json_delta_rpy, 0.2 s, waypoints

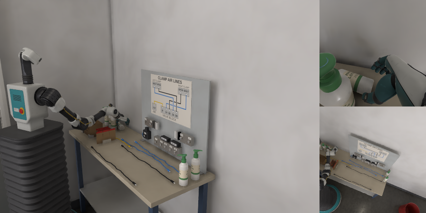R 701 -230 71, 34 38 -86, 81 -58 6, 66, tips 15 7 124, 21 87 125, 4 87 125, -12 88 121, -28 90 109. Base. Camera -1090 -1568 809, 85 45 -26, 47 -88 0

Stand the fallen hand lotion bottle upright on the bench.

{"arm": {"position": {"x": 3.3, "y": 4.1, "z": -17.4}, "rotation": {"roll": 4.6, "pitch": -2.8, "yaw": 0.4}, "grip": 0.69, "thumb": {"thumb_x": 0.1, "thumb_y": -0.3, "thumb_z": 0.0}, "index": {"index_x": 0.5, "index_y": 0.0, "index_z": 0.0}, "middle": {"middle_x": 0.0, "middle_y": -0.3, "middle_z": 0.0}, "ring": {"ring_x": 0.0, "ring_y": -0.2, "ring_z": 0.0}, "little": {"little_x": 0.3, "little_y": 0.4, "little_z": 0.3}}, "base": {"forward": 0.0, "left": -0.1, "turn_left": 0.0}}
